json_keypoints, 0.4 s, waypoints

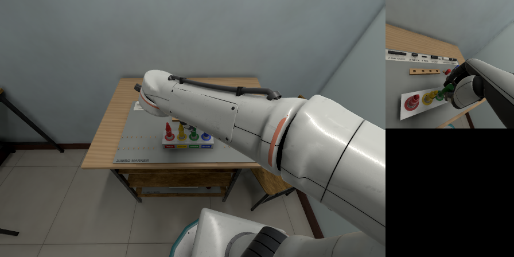R 413 280 949, 3 1 -100, 91 -42 3, 9, tips 20 53 175, 35 87 178, 8 80 176, -15 61 79, -32 59 72. Camera 13 176 1435, 61 16 -77, 26 -97 0
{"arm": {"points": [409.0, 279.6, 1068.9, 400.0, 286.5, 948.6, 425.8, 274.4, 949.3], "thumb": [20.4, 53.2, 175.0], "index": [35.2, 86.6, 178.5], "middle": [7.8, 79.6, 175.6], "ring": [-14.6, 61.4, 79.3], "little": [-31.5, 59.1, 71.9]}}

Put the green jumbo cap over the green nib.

{"arm": {"points": [410.8, 278.9, 1076.1, 404.5, 284.0, 956.0, 423.1, 275.2, 956.4], "thumb": [24.5, 79.2, 165.4], "index": [30.4, 67.2, 170.7], "middle": [7.8, 71.6, 172.6], "ring": [-14.3, 61.4, 79.4], "little": [-30.9, 59.1, 71.9]}}
